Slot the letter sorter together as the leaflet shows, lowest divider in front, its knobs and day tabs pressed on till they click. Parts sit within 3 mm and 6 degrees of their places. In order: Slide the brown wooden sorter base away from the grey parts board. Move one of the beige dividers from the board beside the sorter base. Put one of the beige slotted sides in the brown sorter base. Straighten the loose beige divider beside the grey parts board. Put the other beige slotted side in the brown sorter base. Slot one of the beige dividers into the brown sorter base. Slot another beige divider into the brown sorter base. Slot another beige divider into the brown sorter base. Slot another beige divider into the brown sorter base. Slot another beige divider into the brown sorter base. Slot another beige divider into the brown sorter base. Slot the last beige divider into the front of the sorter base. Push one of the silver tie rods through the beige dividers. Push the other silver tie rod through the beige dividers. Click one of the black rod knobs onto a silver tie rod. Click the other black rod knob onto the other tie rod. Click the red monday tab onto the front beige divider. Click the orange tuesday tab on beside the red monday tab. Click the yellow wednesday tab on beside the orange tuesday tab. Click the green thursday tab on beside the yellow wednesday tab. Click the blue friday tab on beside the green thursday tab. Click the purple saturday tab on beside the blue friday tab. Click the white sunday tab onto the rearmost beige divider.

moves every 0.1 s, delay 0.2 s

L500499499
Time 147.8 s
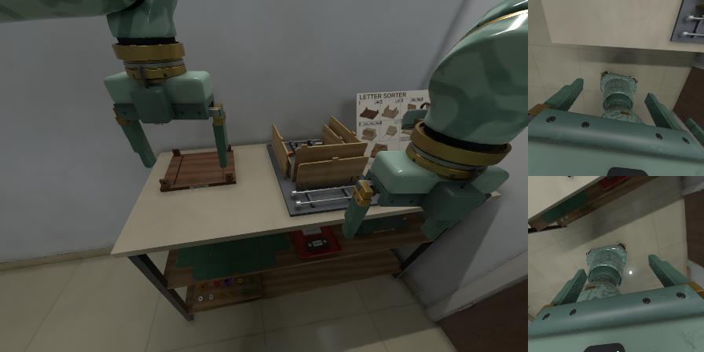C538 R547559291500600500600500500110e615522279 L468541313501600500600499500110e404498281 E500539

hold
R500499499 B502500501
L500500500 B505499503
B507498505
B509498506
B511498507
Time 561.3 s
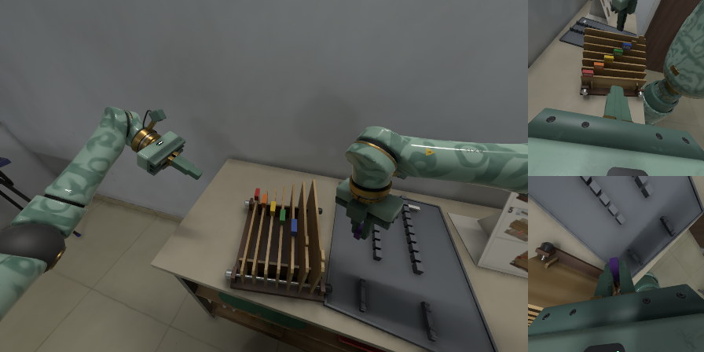C541 R555595308520597490565479427012e611535288 L458576338582550473469499405000e400572286 E500542

R450472489499468493500
R454484490500471494500
R460497491500476495500
R476508495500485497500
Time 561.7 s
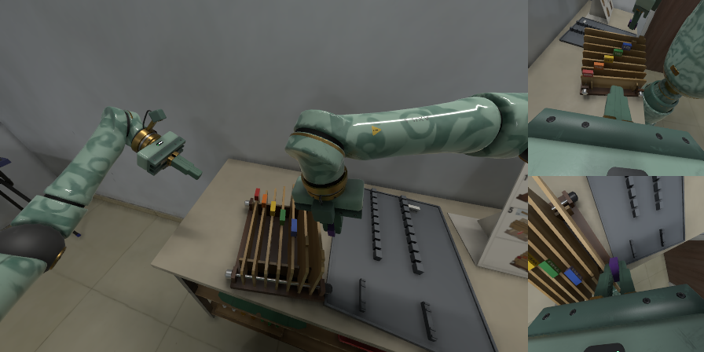C541 R534583304533594500588469464012e587522299 L458577338582550473469499405000e400572286 E500542

R490512498
R499509500
hold
hold
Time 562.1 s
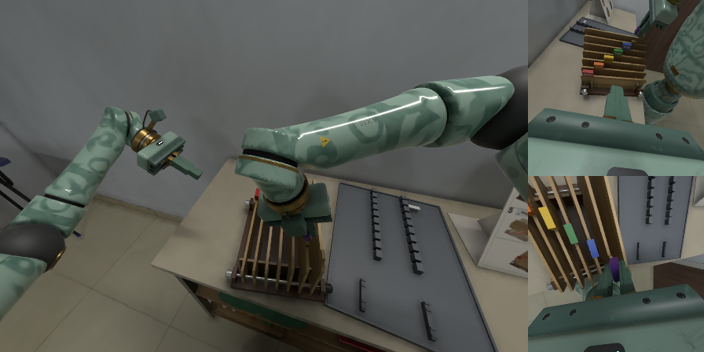C541 R523584302538592508592464485012e573519303 L458577338582550473469500405000e400573286 E500542

hold
hold
R500505499
R500509499500500499500
R500511500e499512503
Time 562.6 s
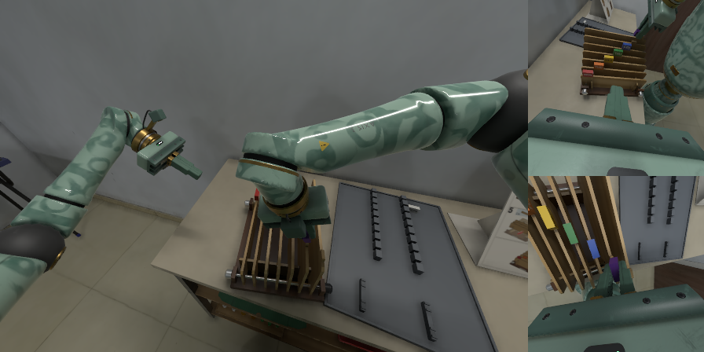C541 R523585302537592508592464485012e573520303 L458576338582550473469500405000e400573286 E500542

R500510500e498510502
R500508499e499506501
R500504499e501504501
R503502500e503503500
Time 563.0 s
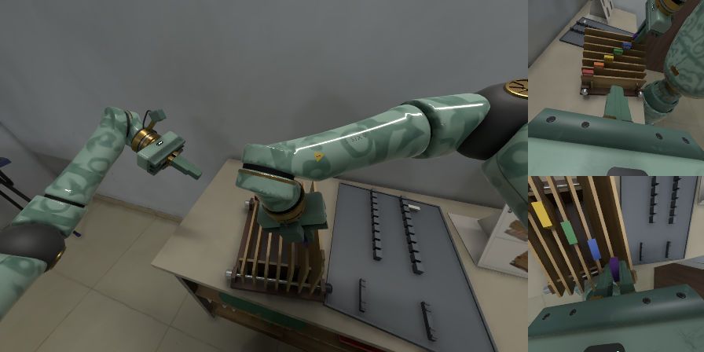C541 R523589302538592508592463485012e572524304 L458577338582550473469499405000e400573286 E500542

R505501502
R507500502
R508500501500500501500
R506501501500500508500
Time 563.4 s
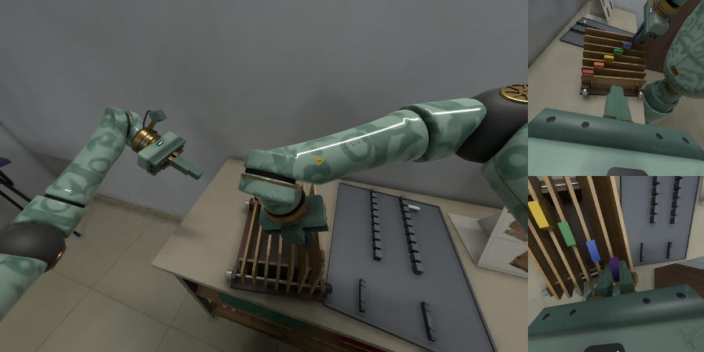C541 R524591302538592508592463485012e573525304 L458577339582550473469500405000e400573286 E500542

R504502501499500515500
R504503501497499518500
R503504501496499519500
R501505501495500518500
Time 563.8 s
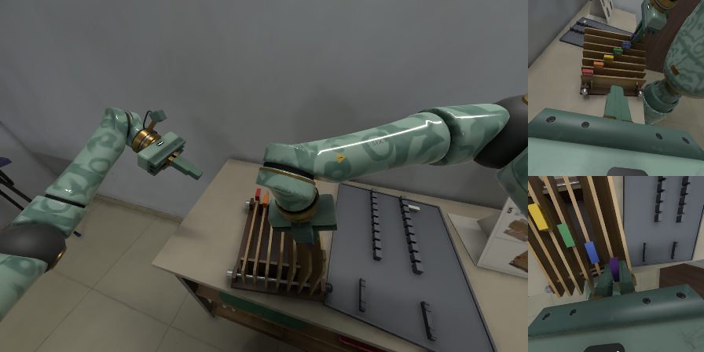C541 R526591303528596507595474485012e582527302 L458577339582550473469500405000e401573286 E500542

R500506500495501515500
R497505500497500509500
R495505499499500503500
R495504499
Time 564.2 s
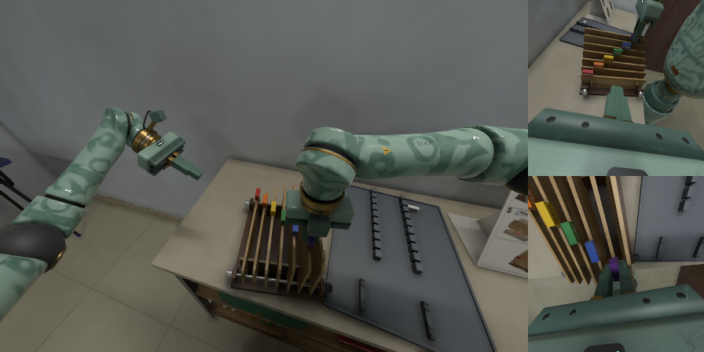C541 R525592303503600500599498487012e596536298 L458577339582550473469500405000e400573286 E500542

hold
hold
hold
R500503500
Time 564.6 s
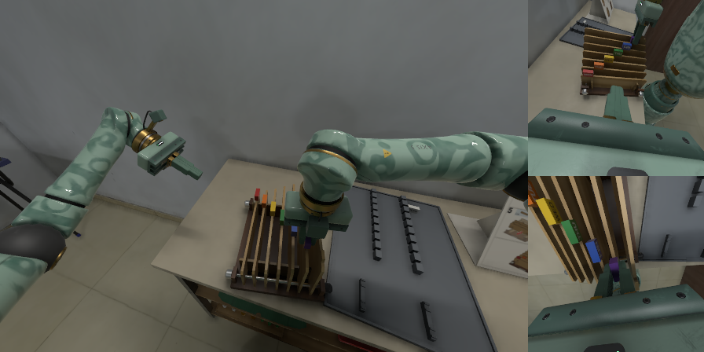C541 R524593302500600499599500487012e596537298 L458577339582550473469500405000e400573286 E500542

R500507500
R500509499
R500511499
R500512499
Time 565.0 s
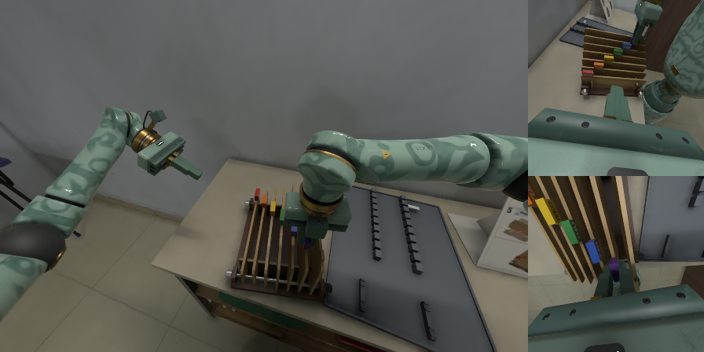C541 R524594303500600499599500487012e596538298 L458577339582550473469500405000e400573286 E500542

hold
R501511499
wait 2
R501508499
R501504499
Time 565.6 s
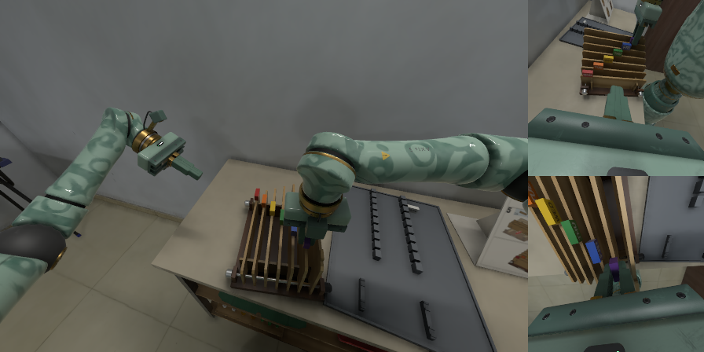C541 R524594303500600500599500486012e596538298 L458577339582550473469500405000e400573286 E500542

R501501499
R500498499
R500497499
hold
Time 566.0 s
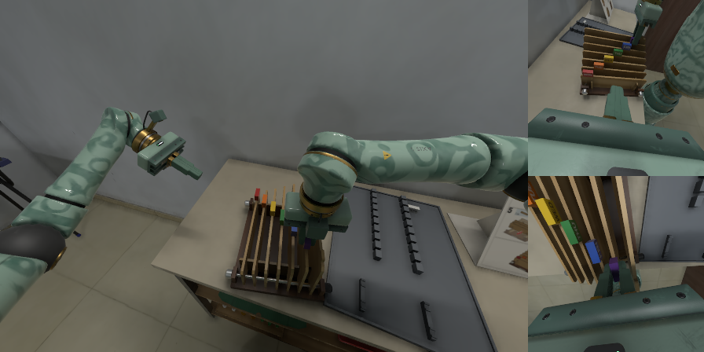C541 R524594302500600500599500486012e596538298 L458577339582550473469500405000e400573286 E500542

hold
R500498499500500500510
hold
R500499499
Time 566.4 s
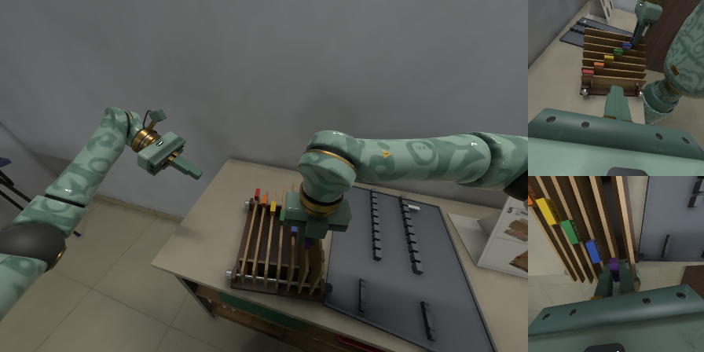C541 R524593302500600499599500487012e596537298 L458577339582550473469500405000e400573286 E500542

hold
R500499500
R500493500
R501485500
R507474502500503500500e505489497
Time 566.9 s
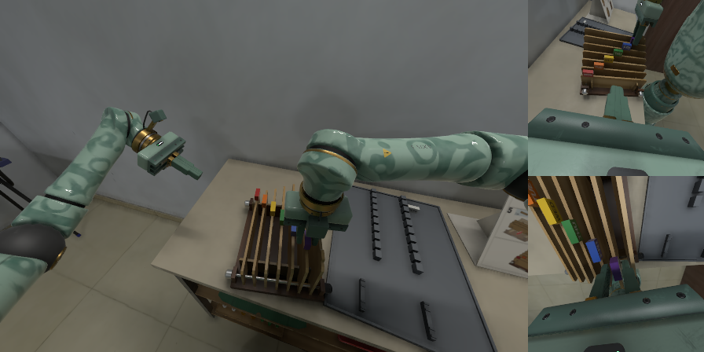C541 R524593302500600499599500487022e596537298 L458577339582550473469500405000e400573286 E500542

R515467506500507500508
R532478514500516500500
R548496521500523500500
R557511525500527500500
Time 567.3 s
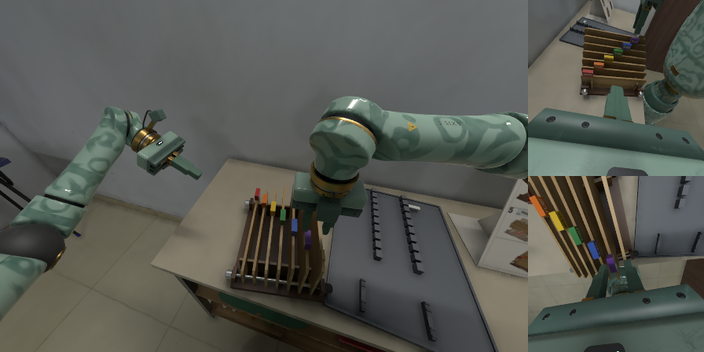C541 R528581304500600499598500480030e598532296 L458576338582550473469500405000e400573286 E500542

R556517525500527500500
R555520525500527500500
R556520525501527500500
R556520525501527499500
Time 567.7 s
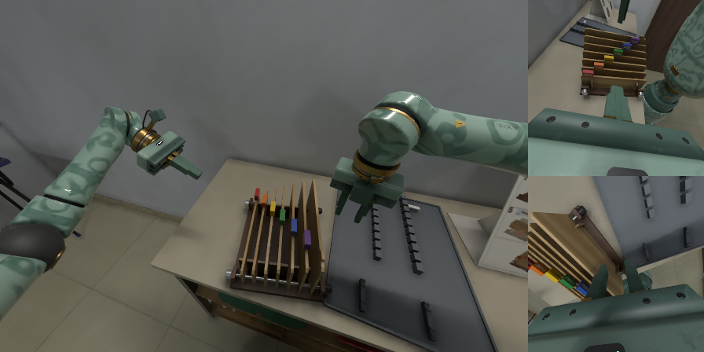C541 R551586315499600499583500445030e614534285 L458576338582550473469500405000e400572286 E500542

R556520526500527499500
R555521526500527499500
R556521526501527499500
R556520525501527499500
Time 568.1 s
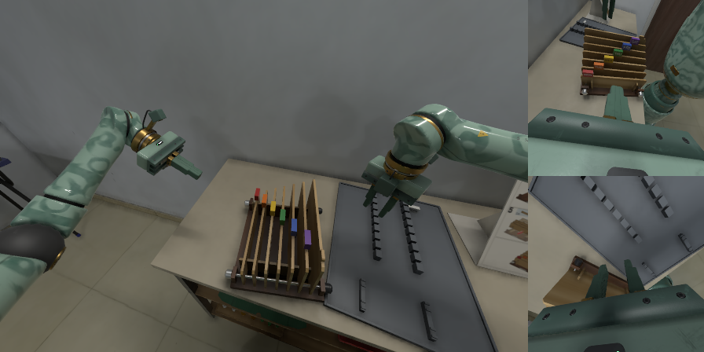C541 R574594325499600499556500417030e624538274 L458576338582550473469500405000e400573286 E500542

R556519525500527500500
R555520526500527500500
R555521526501526499500
R556520526501527499500
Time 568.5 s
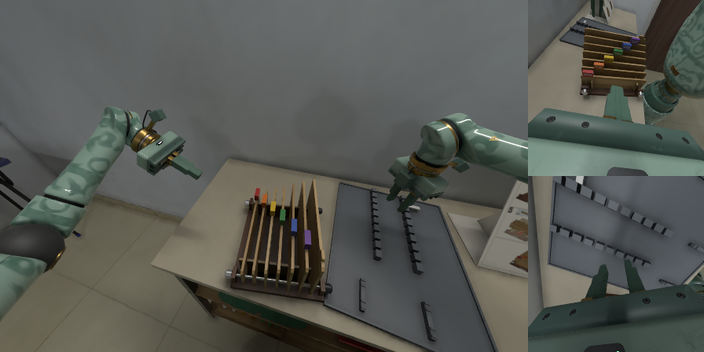C541 R597603335499600499521499402030e627542270 L458576338582550473469500405000e400573286 E500542

R555520526501527499500
R550518524501525499500
R544516522501521499500
R531511516501515499500
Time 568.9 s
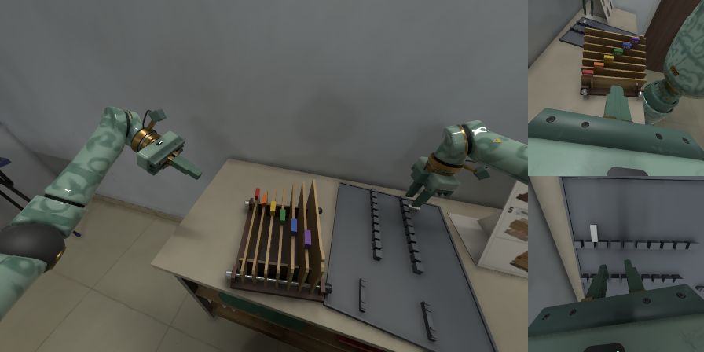C541 R623612347499600499478499402030e622546276 L458576338582550473469500405000e400572286 E500542

R519507510500510499500
R509503505
hold
hold
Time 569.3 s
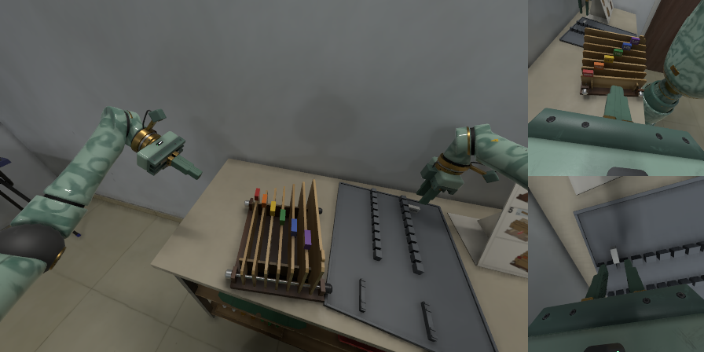C541 R632615351499600499463499407030e617548281 L458576338582550473469500405000e400572286 E500542

hold
hold
R499505499
R499512499
R499520499
